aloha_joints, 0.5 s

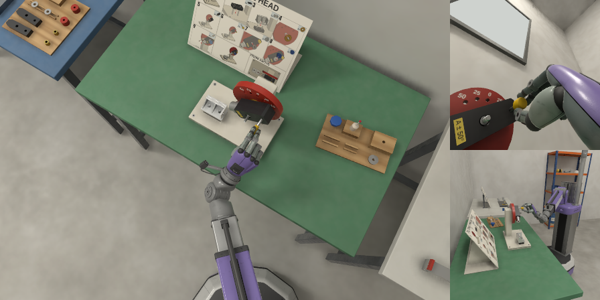R joints -20 71 79 42 77 -35, 721 91 246, 91 -41 3, -13 -22 97, 13, tips 15 31 122, 24 61 122, 6 58 122, -8 29 64, -17 31 56. Torso joints 669. Base. Camera 391 129 1201, 27 4 -96, 11 -99 -1
[-0.353, 1.243, 0.079, 0.738, 1.339, -0.606, 0.14, 0.015, 0.031, 0.122, 0.024, 0.061, 0.122, 0.006, 0.058, 0.122, -0.008, 0.029, 0.064, -0.017, 0.031, 0.056, 0.669, 0.000, 0.000, 0.000]

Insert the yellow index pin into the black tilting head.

[-0.354, 1.247, 0.079, 0.737, 1.337, -0.608, 0.00, 0.018, 0.052, 0.114, 0.022, 0.050, 0.120, 0.006, 0.051, 0.119, -0.008, 0.029, 0.063, -0.017, 0.031, 0.057, 0.669, 0.000, 0.000, 0.000]
